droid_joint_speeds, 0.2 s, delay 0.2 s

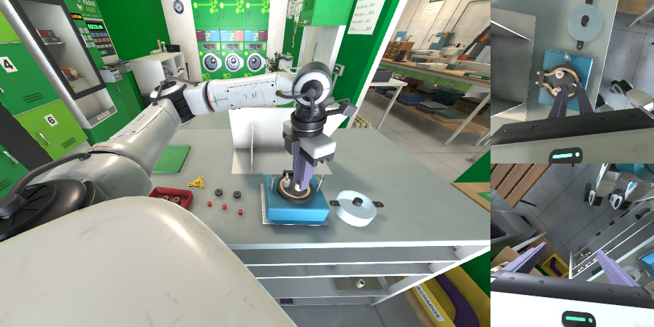R joints -27 125 50 99 -56 101 -145, 397 -333 1138, 0 0 -100, 0 100 0, 128. L joints 95 49 -81 109 -88 94 36, 462 201 995, 14 -7 -99, -40 -92 0, 21. Torso joints 343. Base. Head 48 39. Camera 127 63 1323, 52 58 -63, 74 -67 0

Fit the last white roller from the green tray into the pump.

[0.00, 0.00, 0.00, 0.00, 0.00, 0.00, 0.00, 0.00, -0.04, 0.03, -0.02, 0.04, -0.04, -0.04, 0.00, 0.92, 0.000, 0.000, 0.000, 0.00, 0.00, 0.00]
